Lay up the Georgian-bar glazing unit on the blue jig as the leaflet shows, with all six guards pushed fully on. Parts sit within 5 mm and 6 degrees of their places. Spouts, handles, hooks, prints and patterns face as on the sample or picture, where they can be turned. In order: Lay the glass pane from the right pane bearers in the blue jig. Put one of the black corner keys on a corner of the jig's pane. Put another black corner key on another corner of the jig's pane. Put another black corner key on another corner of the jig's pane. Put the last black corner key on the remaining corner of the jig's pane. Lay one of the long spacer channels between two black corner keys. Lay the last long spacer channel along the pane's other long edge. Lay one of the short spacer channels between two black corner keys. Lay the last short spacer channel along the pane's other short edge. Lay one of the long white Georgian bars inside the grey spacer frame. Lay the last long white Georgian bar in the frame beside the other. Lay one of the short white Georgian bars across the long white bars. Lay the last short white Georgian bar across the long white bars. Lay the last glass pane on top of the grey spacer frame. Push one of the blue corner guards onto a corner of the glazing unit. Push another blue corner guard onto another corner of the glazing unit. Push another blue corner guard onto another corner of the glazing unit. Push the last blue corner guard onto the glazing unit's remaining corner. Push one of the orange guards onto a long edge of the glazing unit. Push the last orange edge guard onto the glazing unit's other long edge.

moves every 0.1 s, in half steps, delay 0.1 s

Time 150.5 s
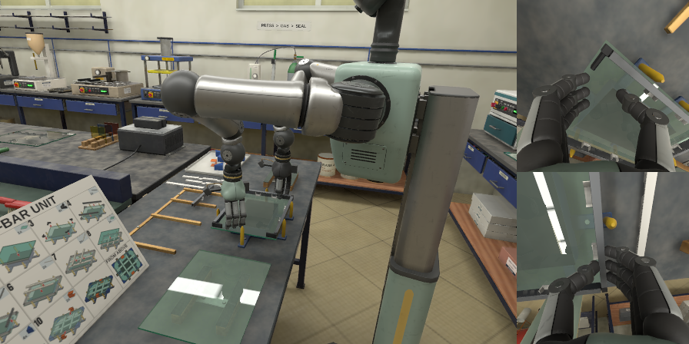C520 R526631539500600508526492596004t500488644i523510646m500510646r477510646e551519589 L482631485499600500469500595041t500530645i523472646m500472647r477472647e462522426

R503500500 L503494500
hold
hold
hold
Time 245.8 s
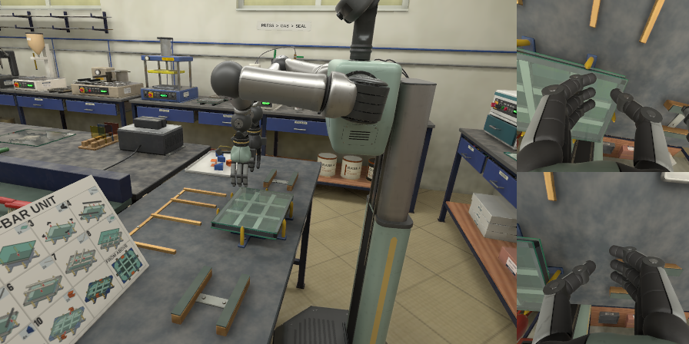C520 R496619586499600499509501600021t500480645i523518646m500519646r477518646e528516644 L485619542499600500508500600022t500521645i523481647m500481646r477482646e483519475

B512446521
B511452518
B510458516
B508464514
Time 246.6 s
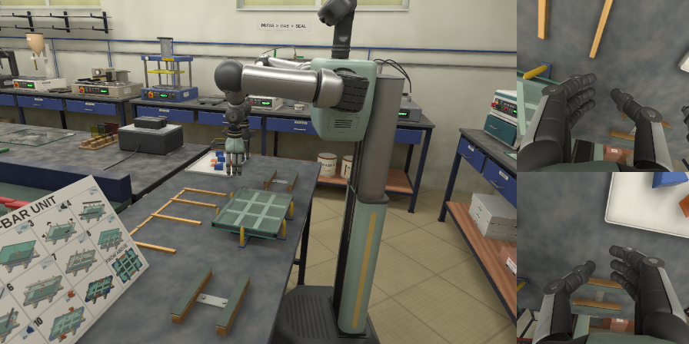C520 R484618614499600500499500600021t500480645i523518646m500519646r477518646e509516675 L478619569499600500498500600022t500521645i523481647m500481646r477482646e482519503

hold
hold
hold
hold
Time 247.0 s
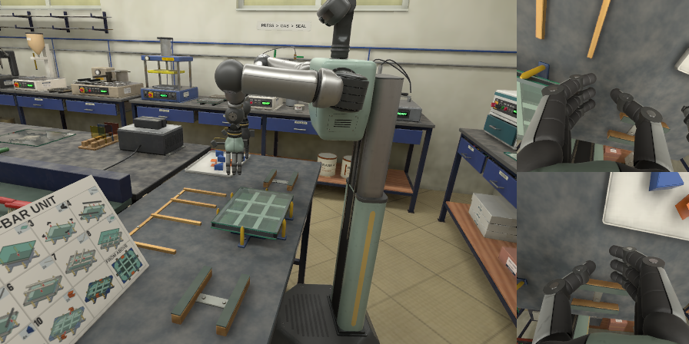C520 R484618613499600500498500600021t500480645i523518646m500519646r477518646e509516676 L478618569499600500498500600022t500521645i523481647m500481646r477482646e482519503

hold
R496496509500504500500 L502494487500496500500e501484491
R489492522500512500500 L503490468500492500500e502472477
R477490543500522500500 L504484442500486500500e501474450
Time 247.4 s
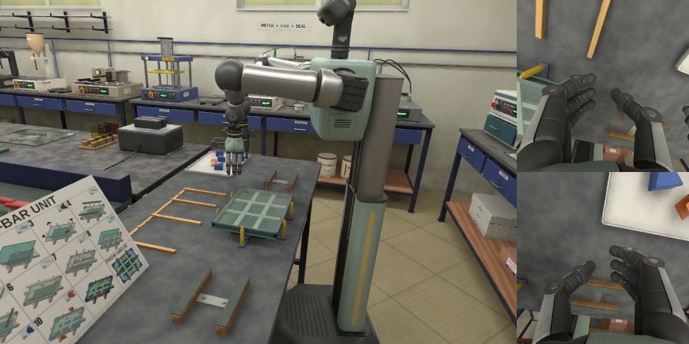C520 R483618616500600499501501600021t500480645i523518646m500519646r477518646e511516677 L477618568499600500495500600022t500521645i523481647m500481646r477482646e482515501

R466490562500530500500 L506482419500478500500e503482423
R454494583500540500500 L505480396500472500500
R446500597502546501500 L507480383500468500500
R445506603502550501500 L507482375500466500500
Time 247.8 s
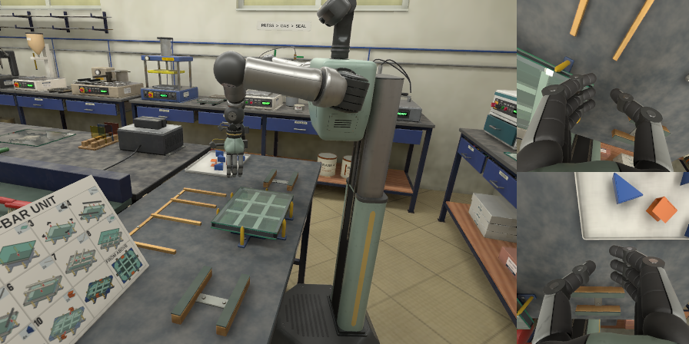C520 R474617631500600499526501596021t500480645i523518646m500519646r477518646e519517684 L479614549499600500478500598022t500521645i523481647m500481646r477482646e484512480

R445510603502550501500 L506486374500466500500
R445516603500550500500e505508503 L507488373498464499500e545492385
R447522600500548500500 L508490374498464499500e554496389
R448526595502544501500 L507494375498466499500e562498395
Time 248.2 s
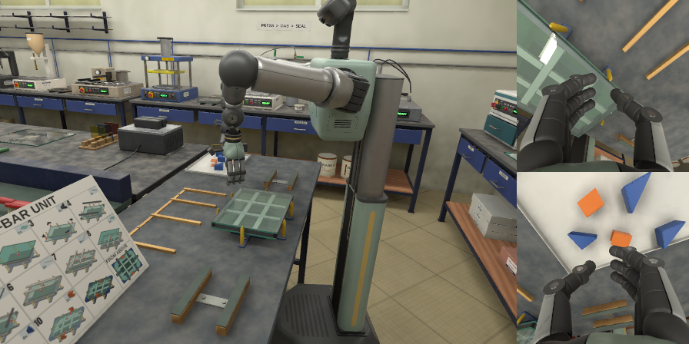C520 R461620654500600499560501580021t500480645i523518646m500519646r477518646e522520686 L480611522499600500453499588022t500521645i523481647m500481646r477482646e494511454

R455532588502540501500 L507498373498466499500
R463530570502534501500 L507498373500466500500
R474526550502524501500 L508502371500466500500
R486516527502514501500 L509506372498464499500
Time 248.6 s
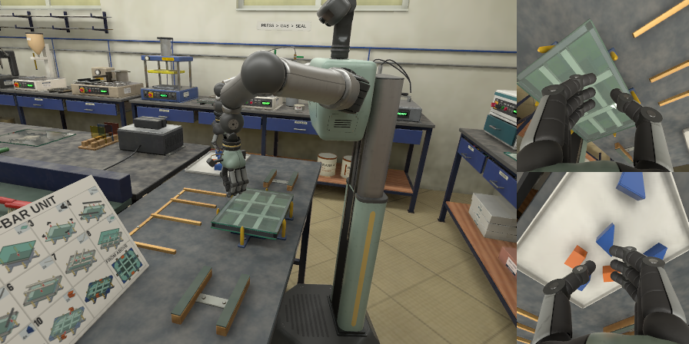C520 R453626670500600498579501562021t500480645i523518646m500519646r477518646e519523685 L481611499499600501434499575022t500521645i523481647m500481646r477482646e507512436

R496510509 L510508375498466499500e586520433
R500504500 L507508393497470500500e575512450
R502500501502500501500 L507510410497474500500
L505508437498482499500
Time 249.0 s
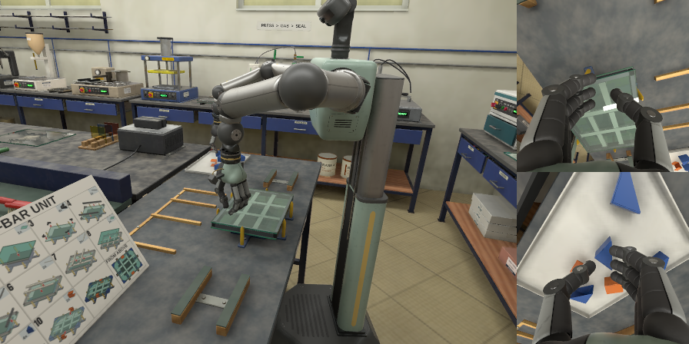C520 R450629674500600499582501557021t500480645i523518646m500519646r477518646e517525683 L483613473500600501417499556022t500521645i523481647m500481646r477482646e527516421

L503504461500490500500
L503502482
L502500494497498500500
hold
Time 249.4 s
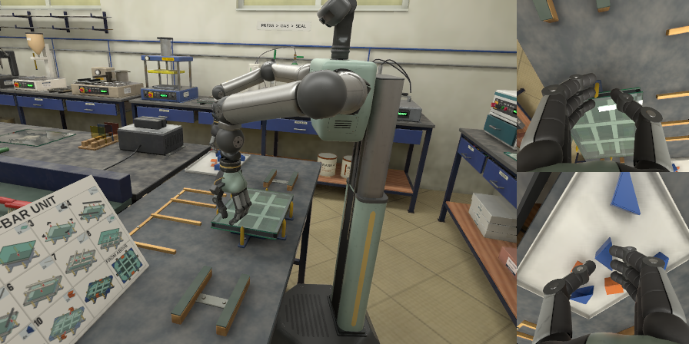C520 R450629674499600499582501557021t500480645i523518646m500519646r477518646e517525683 L484614463500600501413500548022t500521645i523481647m500481646r477482646e534519417

L502498501500500500500
hold
hold
hold
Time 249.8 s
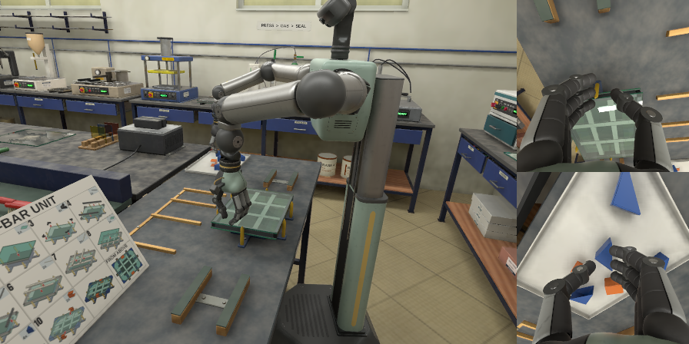C520 R450629674499600499582501557021t500480645i523518646m500519646r477518646e517525684 L484614463500600500412500548022t500521645i523481647m500481646r477482646e534519417

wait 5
R504502498
R505504496502500501500
R504508498
R504512498
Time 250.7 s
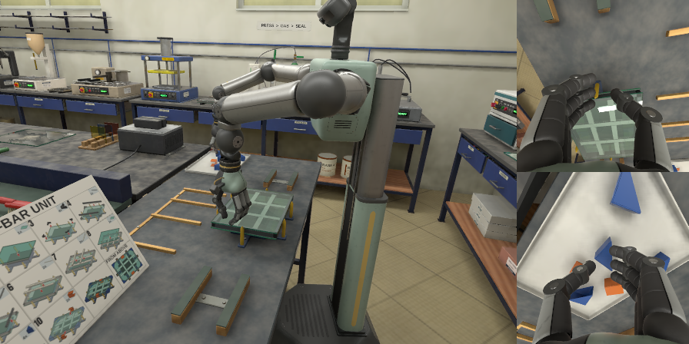C520 R451630674499600500582501557021t500480645i523518646m500519646r477518646e517525684 L484614463500600500412500548022t500521645i523481647m500481646r477482646e534519417

R503516500
R503516500
R503512500t500502500i500499500m500499500r500499500
R503504500t500505500i500496500m500496500r500496500
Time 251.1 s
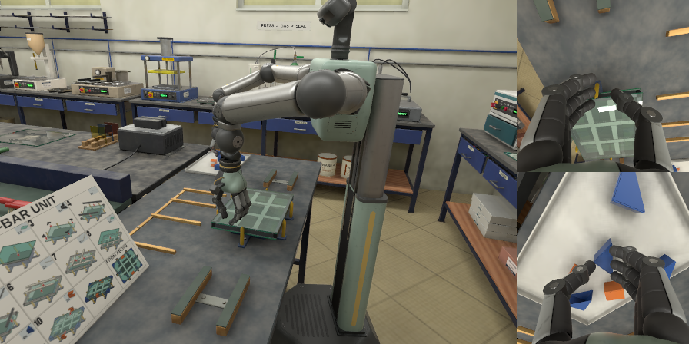C520 R451634674499600500582501557021t500480645i523518646m500519646r477518646e517527683 L484614463500600500412500548022t500521645i523481647m500481646r477482646e534519417

hold
Rt500505500i500496500m500496500r500496500
Rt500505500i500496500m500496500r500496500
Rt500500501i500496500m500496500r500496500
Rt500500499i500495500m500495500r500495500
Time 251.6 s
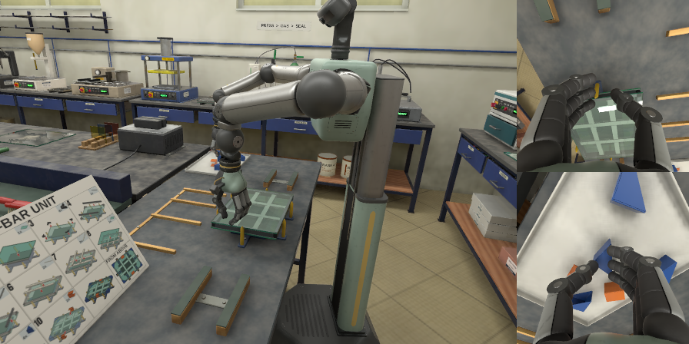C520 R451634674499600500582501557012t500484646i523514647m500514647r477514647e517527683 L484614463500600500412500548022t500521645i523481647m500481646r477482646e534519417

Rt500502499i500499500m500499500r500499500
Rt500513495i500495498m500496498r500495498
Rt500522490i500491496m500491496r500491496
Rt500528485i500486494m500487494r500486494
R503496500i500486494
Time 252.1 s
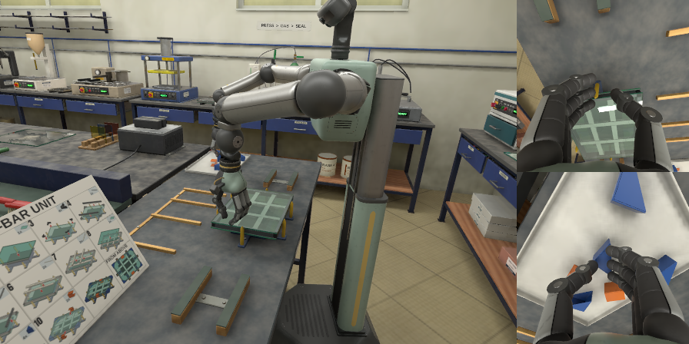C520 R451634673499600500582501557012t500484645i523513647m500514647r477514647e517527683 L484614463500600500412500548022t500521645i523481647m500481646r477482646e534519417

R503492500500502500500
R503480492500504500500
R507470483500506500500
R511462466502514501500
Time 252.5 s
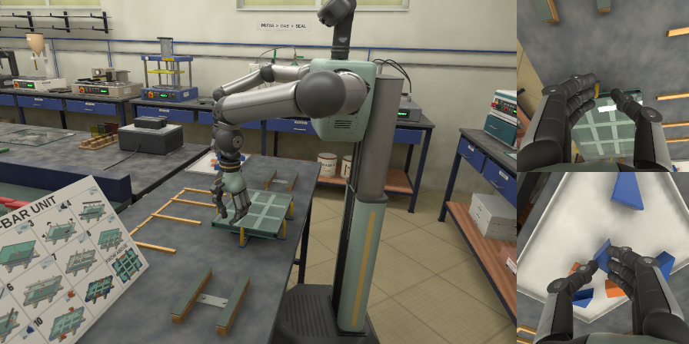C520 R451630672499600500584501554012t500484645i523513647m500514647r477514647e518526684 L483614463500600500412500548022t500521645i523481647m500481646r477482646e534519417

R517458448500522500500e503482502
R521460422499530502500e500480500
R528470405500538500500
R531480390500544500500
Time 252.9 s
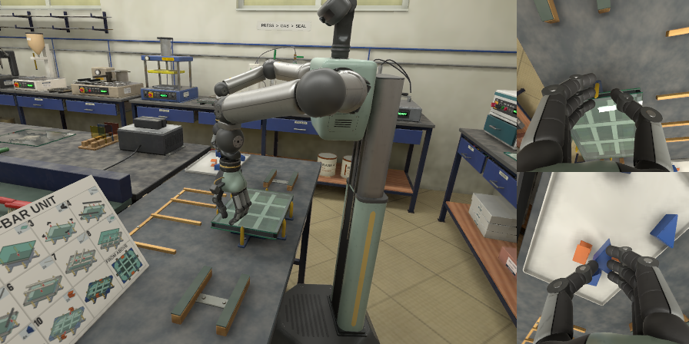C520 R456623656498600500594502535012t500484645i523513647m500514647r477514647e519522684 L484614463500600500412500548022t500521645i523481647m500481646r477482646e534518417

R533490384498548499500
R534496382498550499500
R534498382500550500500
R534498382500550500500e451504455
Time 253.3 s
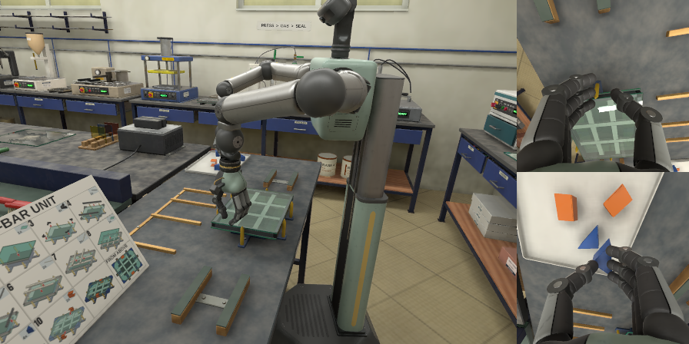C520 R462621634499600501600501503012t500484645i523513647m500514647r477514647e514524681 L484614463500600500412500548022t500521645i523481647m500481646r477482646e534518417

R535498381498550499500e444488444
R535496381498550499500e441484434
R533496384500550500500e441486427
R535498381499550502500e443488418
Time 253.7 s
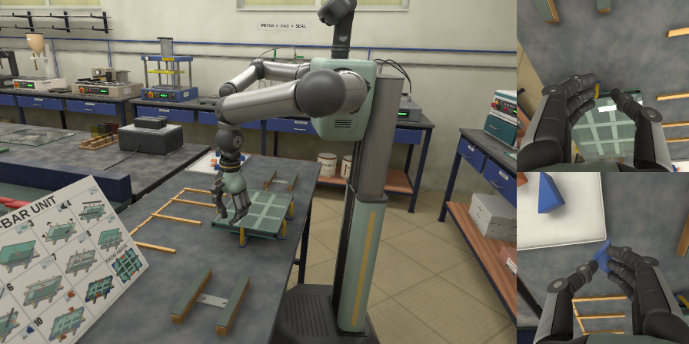C520 R470621604499600501593501462012t500484645i523513647m500514647r477514647e499521665 L483614463500600500412500548022t500521645i523481647m500481646r477482646e534518417

R535498385499550502500e448498414
R534498382498550499500e450502401
R533502384498550499500e455496397
R533506387499548502500e462502395
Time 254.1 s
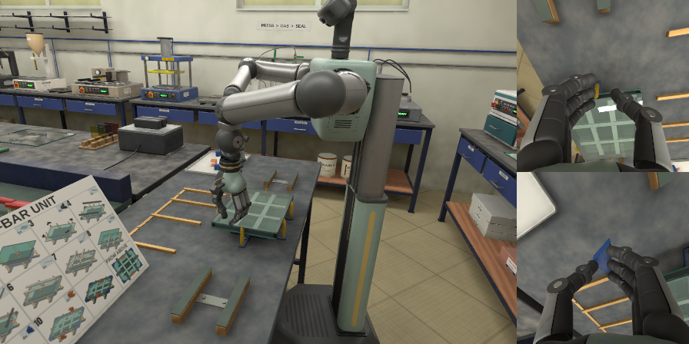C520 R476621581499600501576501435012t500484645i523513647m500514647r477514647e491521650 L484615463500600500412500548022t500521645i523481647m500481646r477482646e534519417

R531508397499544502500e472514402
R526512418498536499500
R520512441498526499500e489510439 L502498504
R512510469499516502500e496498458
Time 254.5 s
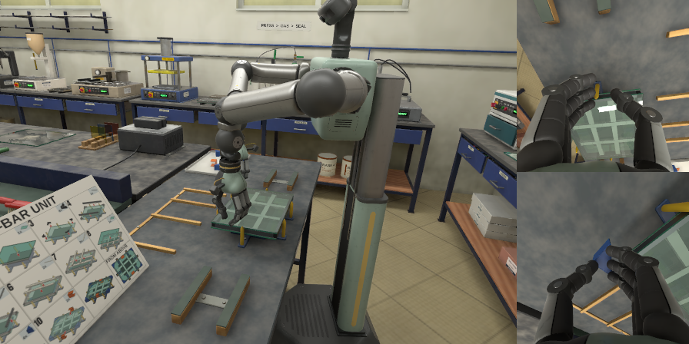C520 R483624559500600501552501414012t500484645i523513647m500514647r477514647e484523626 L484615462500600500412500548022t500521645i523481647m500481646r477482646e534518417

R505506489499508502500e498488479
R502502497
R502500501
hold
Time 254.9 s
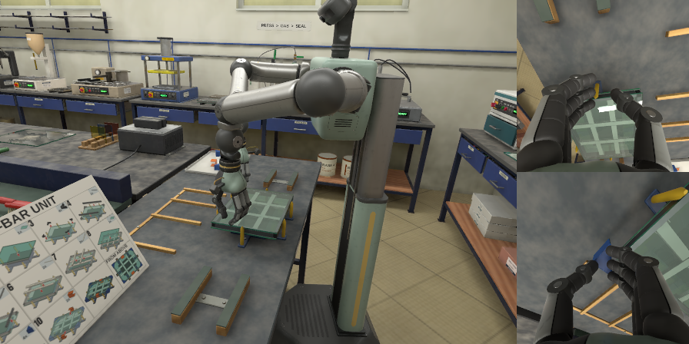C520 R483625557499600500549501413012t500484645i523513647m500514647r477514647e483521623 L484614463500600500412500548022t500521645i523481647m500481646r477482646e534518417

hold
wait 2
R502498504
hold
R502498504
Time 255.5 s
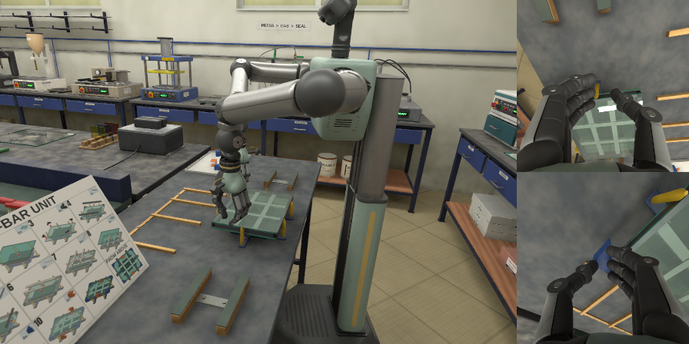C520 R483625557499600500549501413012t500484645i523513647m500514647r477514647e483522623 L484615463500600500412500548022t500521645i523481647m500481646r477482646e534518417

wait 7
R503498500
R505498496
R506500495
R506500495
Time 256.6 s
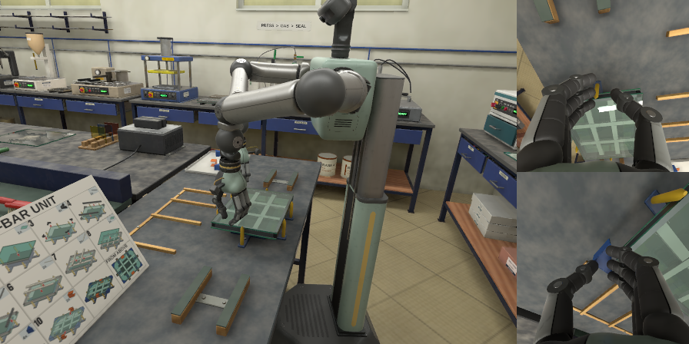C520 R484625557499600500549501413012t500484645i523513647m500514647r477514647e483522622 L483615463500600500412500548022t500521645i523481647m500481646r477482646e534518417

R507498493
R509498491
R509500491
R508500489
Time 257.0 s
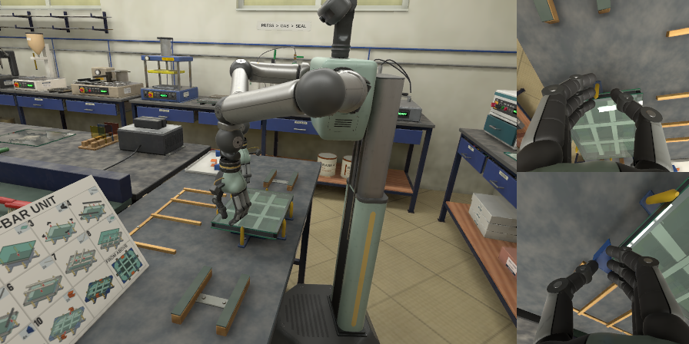C520 R485625555499600500549501413012t500484645i523513647m500514647r477514647e483522620 L484615463500600500412500548022t500521645i523481647m500481646r477482646e534518417

R510498485498500499500
R513498482
R516498477
R518498474
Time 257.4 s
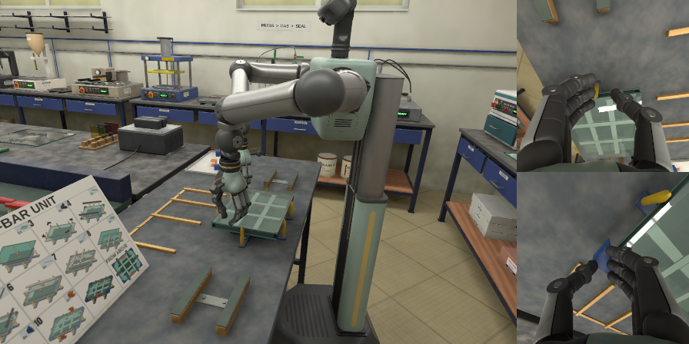C520 R486625553499600501548501412012t500483645i523512647m500512647r477512647e483523618 L483614463500600500412500548022t500521645i523481647m500481646r477482646e534518417

R519500469
R520498468494498498500
R520498468
R520500468
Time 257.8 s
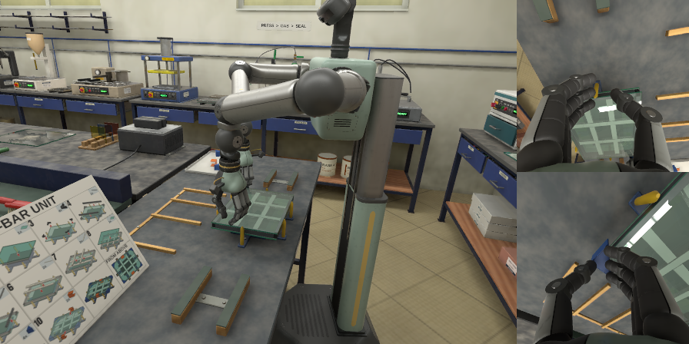C520 R487626550499600501549502413012t500481646i523511646m500511646r477511646e483523615 L483614463500600500412500548022t500521645i523481647m500481646r477482646e534518417

R521500471
R518500474
R516500477
hold
